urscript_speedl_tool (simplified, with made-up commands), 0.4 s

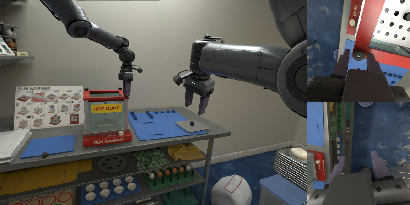R 164 163 608, 5 94 33, 59 24 -77, 56. L -151 192 958, -1 100 0, -41 0 91, 42. Base. Camera 482, 1 25 97, 100 -5 0

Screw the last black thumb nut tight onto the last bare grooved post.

right: speedl(in_tool([0.000, 0.000, 0.000, 0.00, 0.00, 0.00]), a=5)
right: rq_move(102)
left: speedl(in_tool([-0.010, 0.052, -0.044, -0.12, -0.20, -0.97]), a=5)
left: rq_move(141)
set_base([0.000, 0.000, 0.000])
